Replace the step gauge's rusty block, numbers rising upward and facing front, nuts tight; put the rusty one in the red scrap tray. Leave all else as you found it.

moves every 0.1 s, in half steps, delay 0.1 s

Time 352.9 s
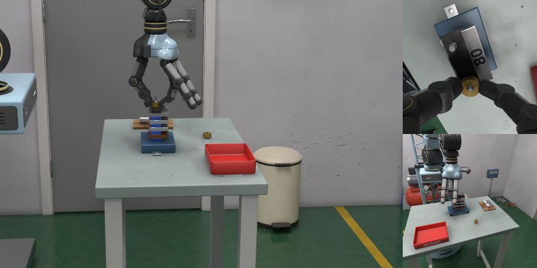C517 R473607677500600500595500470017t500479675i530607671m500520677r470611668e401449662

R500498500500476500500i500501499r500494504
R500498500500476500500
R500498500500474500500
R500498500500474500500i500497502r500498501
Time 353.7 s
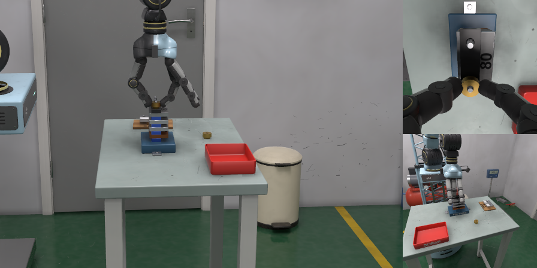C517 R473607677500600500600500506017t500479675i530605672m500520677r470604673e401449660

R500498500500476500500
R500498500500476502500r500498501
R500498500500476502500
R500498500500476500500
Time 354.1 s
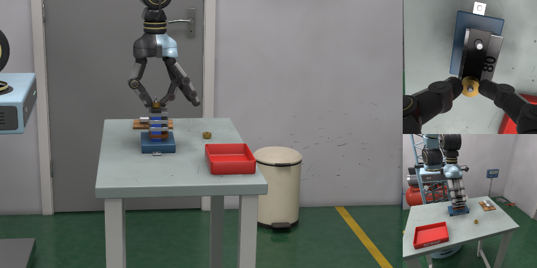C517 R473607677500600500597500524017t500479675i530601674m500520677r470602674e401449661

R500498500500476500500r500498501
R500498500500476500500
R500498500500476500500
R500498500500476500500
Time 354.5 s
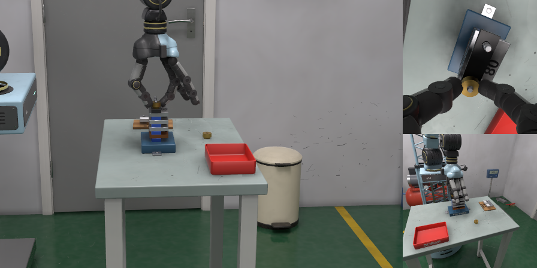C517 R473607677500600500591500540017t500479675i530601674m500520677r470600674e401449660

R500498500500476500500
R500498500500474500500
R500498500500480500500
hold
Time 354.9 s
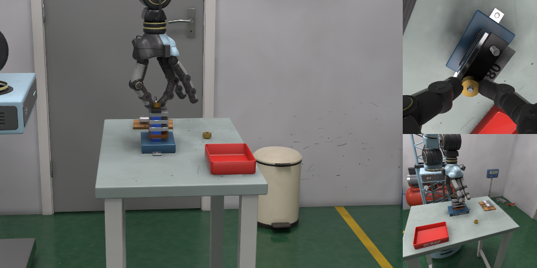C517 R473607677500600500583500556017t500479675i530601674m500520677r470600675e401448659

hold
Rt500521491i500505497m500467485r500499500
Rt500507497i500502499m500488496
Rt500499500i500501500m500500501r500501500
Rm500501500r500501500
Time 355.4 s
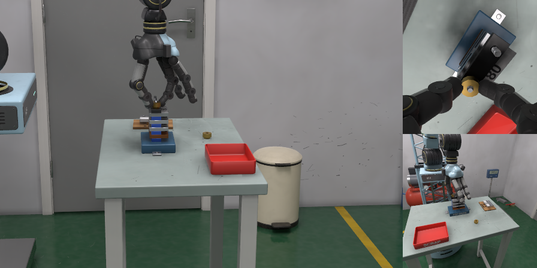C517 R473607677500600500582500558018t500479675i530602674m500520677r470599675e401448659

hold
Rt500500499i500499501m500500499
Rt500497500i500503498m500502500r500504497
Rt500494500i500510494m500505500r500511493
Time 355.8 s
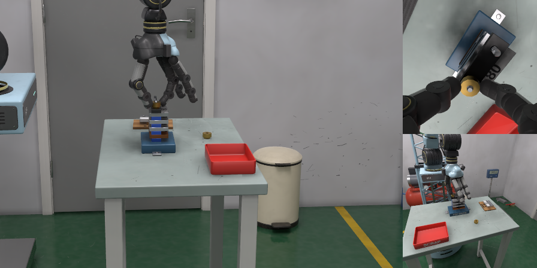C517 R473607677500600500582500558023t500476675i530602674m500522678r470600675e401448659

Rt500493500i500513491m500506500r500514491
Rt500495500i500518487m500504500r500516489
Rt500498500r500514489
Ri500508494r500511491
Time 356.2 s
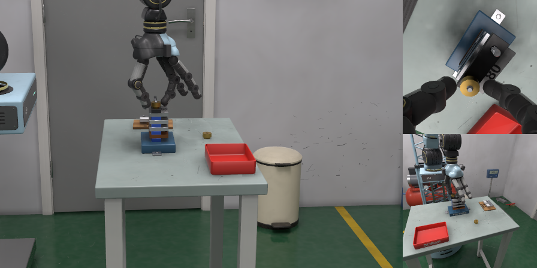C517 R473607677500600500582500558034t500470675i530613667m500528678r470615665e401448659

Ri500505496r500507494
R500496500i500505496r500504497
R500492500i500505496
Ri500505495
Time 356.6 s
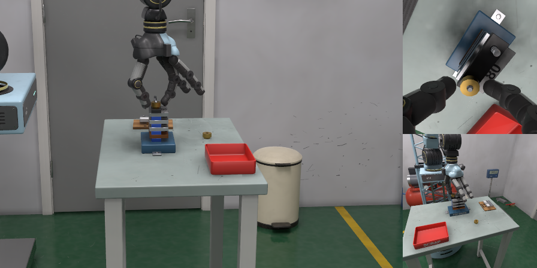C517 R473606677500600500582500558034t500470675i530620661m500528678r470624657e401448659

Ri500504496
Ri500504496
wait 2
R500498500500502500500
R500498500500506500500
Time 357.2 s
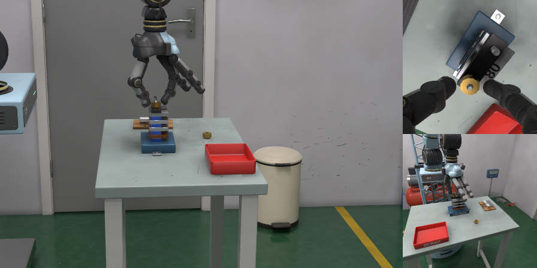C517 R473606677500600500582500558034t500470675i530621661m500528678r470625657e400448659

R500500500500520500500
R500500500500536500500
R500500500500558500500
R500498500500578500500
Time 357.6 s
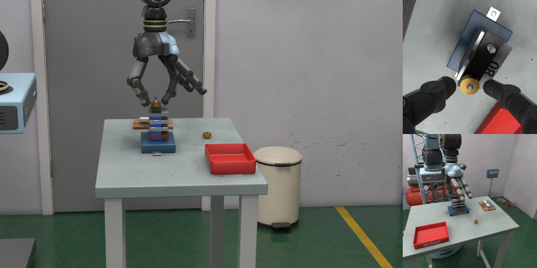C517 R473605677500600500589500545034t500470675i530621661m500528678r470625657e400448659

R500498500502588500500
R500500500502590500500
R498500498500588500500
R498500500500588500500
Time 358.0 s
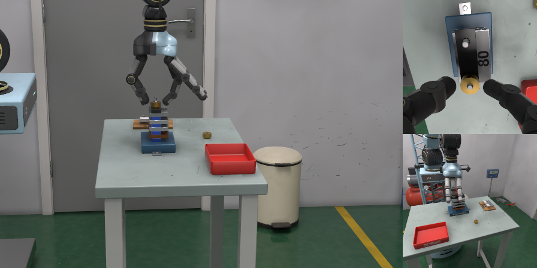C517 R473605677500600501599500486034t500470675i530621660m500528678r470625657e400448661

R500500500500588500500
R500500500500590500500
R500502500500590500500
R500502500500588500500
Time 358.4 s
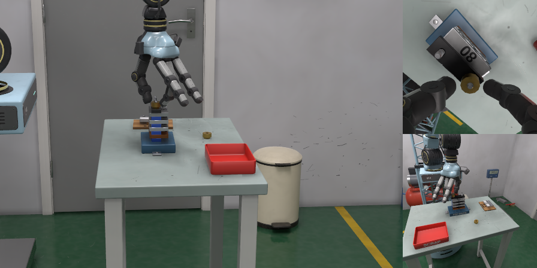C517 R473605677500600500570500429034t500470675i530621660m500528678r470625657e399448663

R500500498500588500500
R500500500500588500500
R498502500500590500500e495504521
R500502500500592500500
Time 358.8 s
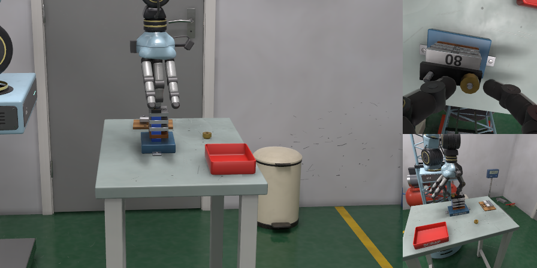C517 R473605677500600500513500401034t500470675i530621660m500528678r470625657e398449665

R500502500500584500500
R500500500500550500500
hold
R500500500500502500500
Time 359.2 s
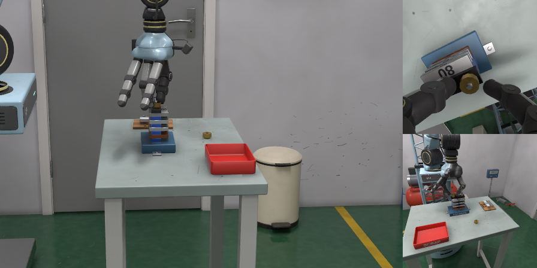C517 R473606677500600500458500409034t500470675i530621660m500528678r470625657e398449669

hold
hold
R500500500500498500500t500501500i500504496m500498500
R500500500500496500500t500504500m500495500
Rt500508500m500491500
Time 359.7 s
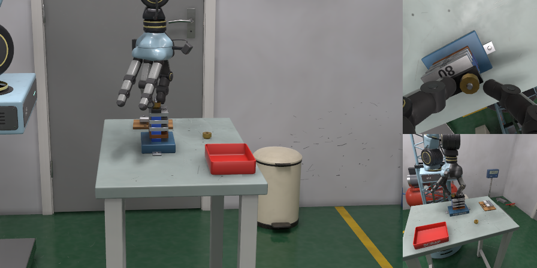C517 R473606677500600500458500409034t500470675i530621660m500527678r470625657e398449669

R500500498500498500500t500510500m500494500
R500500500500498500500t500503500i500504497m500495499r500499501
R500500500500496500500t500506498i500501499m500488496r500495504
R500500500500492500500t500511496i500496503m500480492r500493506
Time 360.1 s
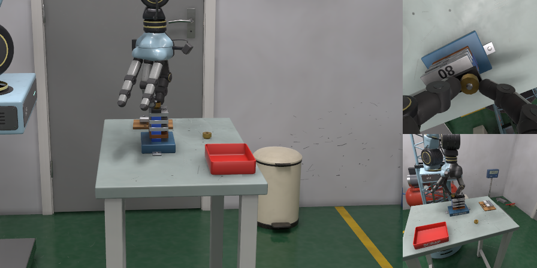C517 R473606677500600500460500409021t500477676i530620661m500521678r470624657e398449669

R500500500500486500500t500512495i500492506m500479491r500493506
R500498500500470500500t500513495i500492506m500479491r500492506
R500498500500452500500i500492506r500492506
R500498500500432500500i500492505m500479492r500492506
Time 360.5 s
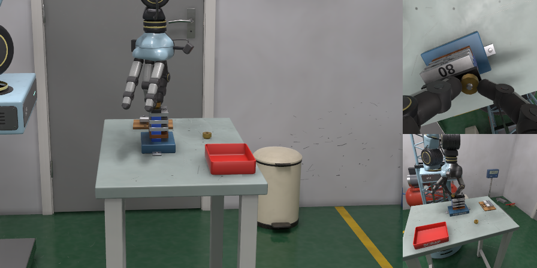C517 R473606677500600500471500404018t500478675i530615665m500519677r470617664e398449668

R500498500500420500500i500492505r500492505
R500498500500414500500i500492505r500492505
R500498502500412500500i500492505
R500498502500410500500i500492505r500494503
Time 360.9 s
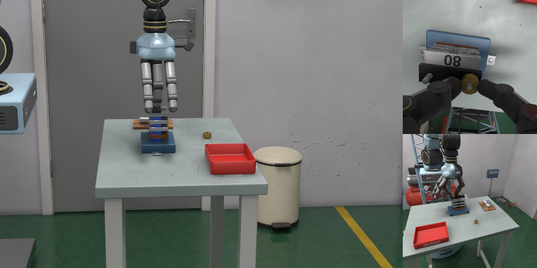C517 R473606677500600500525500403018t500478675i530606671m500519678r470607671e399449666

R500498502500410500500
R500500502500410500500i500497501m500478491r500495503
R500500502500412500500r500495502
R500498502500412500500
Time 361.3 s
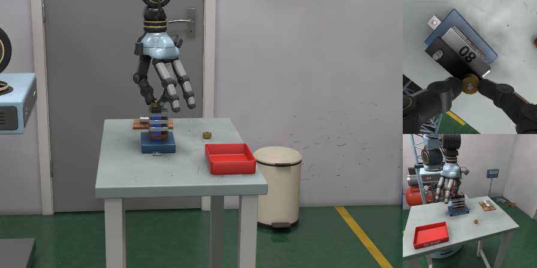C517 R473606677500600500579500439018t500479675i530599675m500520678r470601674e399449663

R500498502500412500500i500497501
R500500502500412500500r500497501
R498500502500410500500
R498500502500410500500
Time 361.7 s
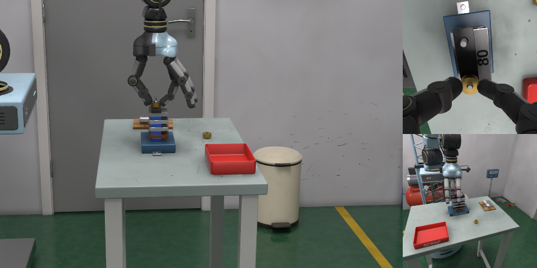C517 R473606677500600500600500499018t500479675i530596676m500520678r470596675e400448660

R498500502500412500500
R498500502500412500500
R498500502500412500500
R496500501500412500500
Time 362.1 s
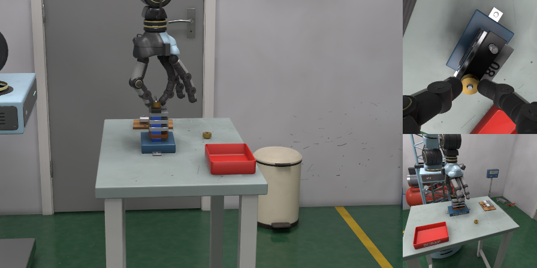C517 R474606677500600500580500560018t500479675i530595676m500520678r470595676e401448658

R496500501500410502500
R496500501500410502500
R496500499500412500500
R496500499500412500500
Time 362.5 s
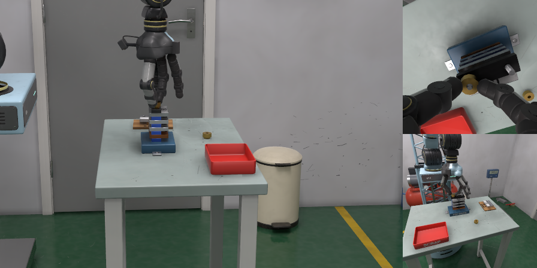C517 R473606677500600500526500596018t500478675i530595676m500519678r470595676e401448656

R496500499500412500500
R496500499500412502500
R496500499500412500500
R498502500500410500500
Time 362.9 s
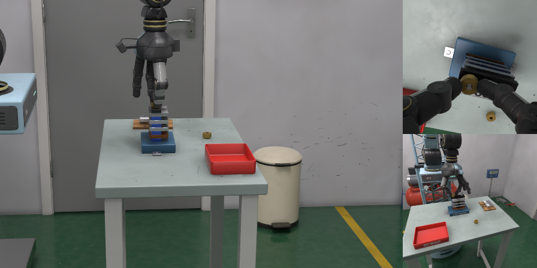C517 R473605677500600500463500593017t500478675i530595676m500519678r470595676e402448653

R498502498500410500500
R498502498500418502500e502500498
R498502500500448500500
R498502500500480500500
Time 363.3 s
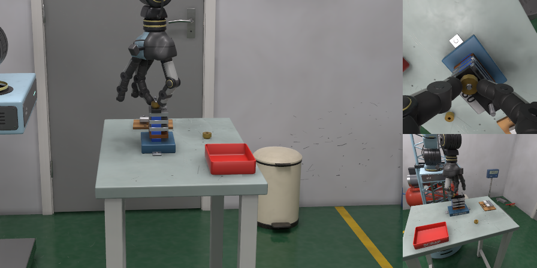C517 R473605677500600500415500552017t500478675i530595676m500519678r470595676e402448652

hold
hold
R498502500500504500500t500509497m500484494
R498502498500508500500t500503499m500495498
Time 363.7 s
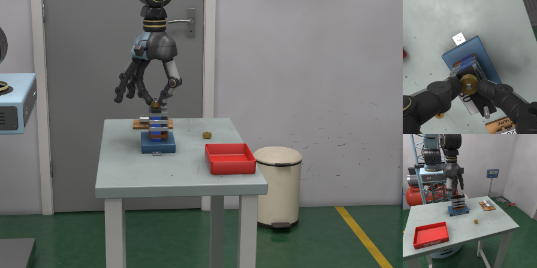C517 R473605677500600500410500544017t500478675i530595676m500518678r470595676e402448652

R498500500500522502500t500499500m500501500
R498500500500538502500
R498500500500560500500t500499500m500501500
R500500500500578500500
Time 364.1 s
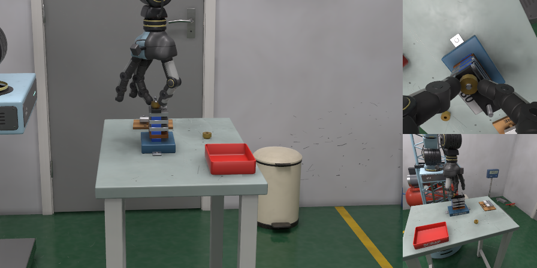C517 R473605677500600500418500557021t500476675i530595676m500520678r470595676e402448652

R500500500500588500500t500498500m500503500
R500500500500588500500t500494500i500510495m500507500r500510495
R500498500500588500500t500493500i500519489m500508499r500517491
R500498500502588500500t500495501i500520488m500505500r500517491
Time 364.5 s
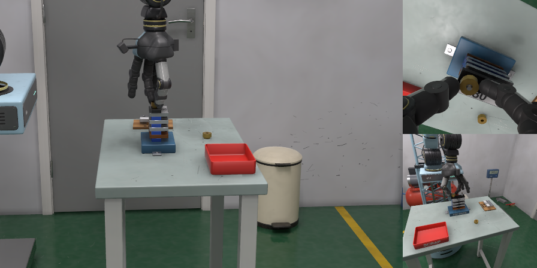C517 R473605677500600500465500594026t500474675i530596675m500523678r470596676e401448654

R500500500500588500500t500499500i500518488r500516489
R500500500500586500500i500513491m500499500r500514489
R500500502500586500500t500501500i500509493m500499500r500512491
R500500500500588500500
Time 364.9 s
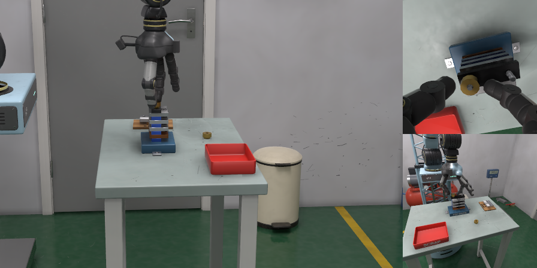C517 R473605677500600500528500596035t500470676i530620661m500528678r470616663e401448656

R500500498500588500500i500502498r500504497
R500500500500588500500
R500500500500586500500
R500500500500586500500i500502498
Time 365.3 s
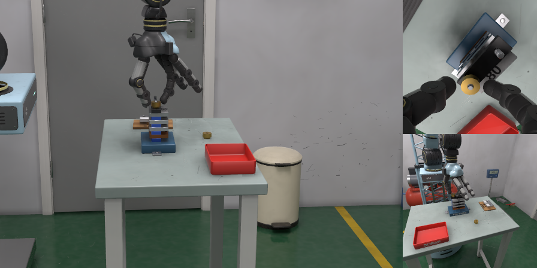C517 R473605677500600500580500560034t500470676i530623658m500528678r470624657e400448658

R500500500500588500500i500503497
R500500500500588500500
R500500500500586498500
R500500500500586498500
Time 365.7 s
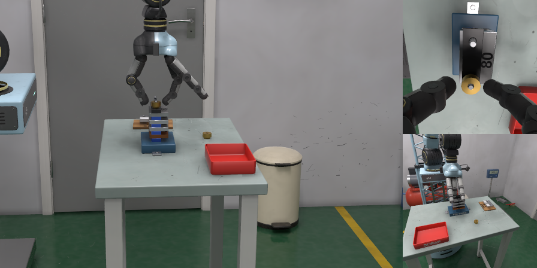C517 R473605677500600500600500500034t500470676i530622659m500528678r470625657e400448660

R500500500500588500500
R500500500500588500500
R500500500500586500500
R498500500500586500500e494502517
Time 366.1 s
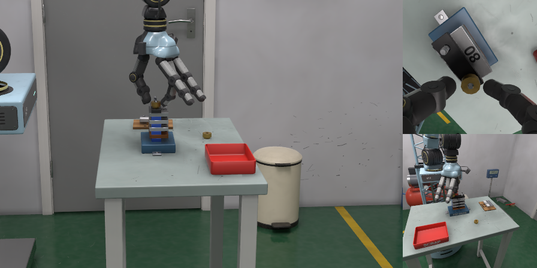C517 R473605677500600500580500440034t500470676i530622659m500528678r470625657e399448662

R500500500500588500500
R500500500500588500500
R500500498500588500500
R500500498500588500500
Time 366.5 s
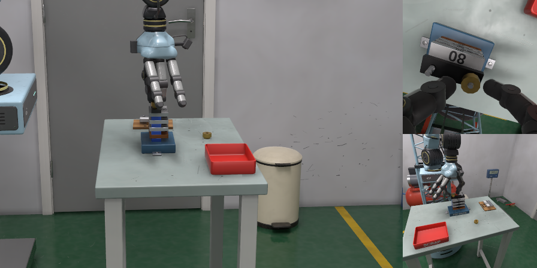C517 R473605677500600500528500404034t500470676i530622659m500528678r470625657e398449665

R500500502500590500500
R500500502500590500500
R500500500500590500500
R500500500500590500500
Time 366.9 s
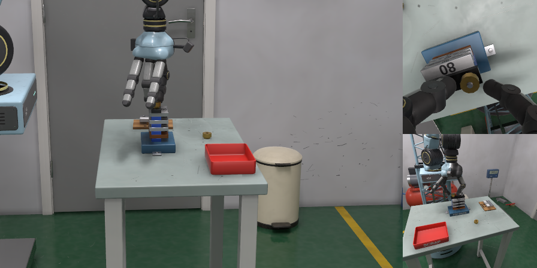C517 R473605677500600500463500407034t500470676i530622659m500528678r470625657e397449668

R500502500500592500500
R500502500500588500500
R500502500500556500500
R500500500500522500500
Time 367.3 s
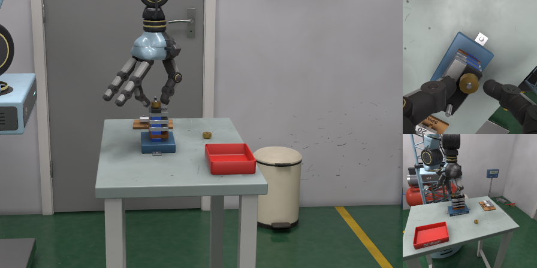C517 R473606677500600500414500449034t500470676i530622659m500528678r470625657e397450671

hold
hold
Rt500501500i500502498m500499500
R500500498500496500500t500504500m500496500
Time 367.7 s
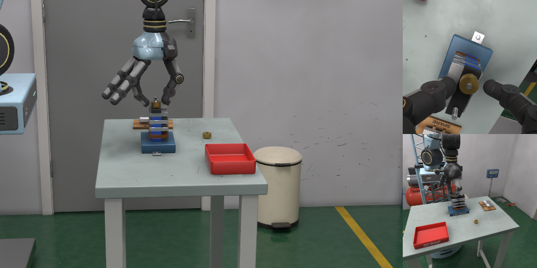C517 R473606677500600500409500458034t500470676i530622659m500528678r470625657e396450672

Rt500508500m500492500
R500500500500496500500t500510500i500503497m500490500
R500500500500494500500t500502500i500503497m500496499r500499501
R500500500500490500500t500504498i500500499m500493497r500496503
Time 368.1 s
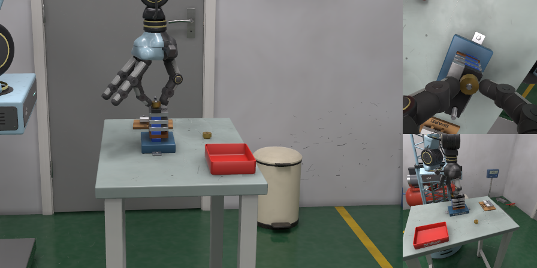C517 R473606677500600500410500456022t500476676i530621660m500521678r470625657e397450672

R498500500500480500500t500508496i500496503m500487494r500493506
R500500500500468500500i500494505r500493506
R500498500500444500500t500510497i500494504m500486495r500492506
R500498500500420500500i500496503r500492506
